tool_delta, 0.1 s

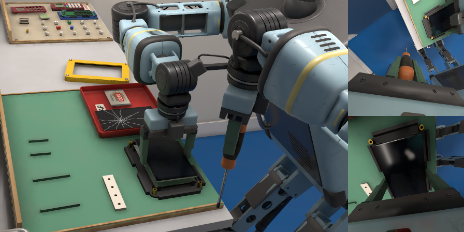R 64 656 905, 1 100 1, 93 -1 36, 99. L 162 460 695, 0 100 1, 33 -1 94, 29. Base. Camera 708, 7 52 85, 99 -13 0

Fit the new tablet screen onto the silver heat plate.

R503499509500500500497 L500500500500500500471 B500500500
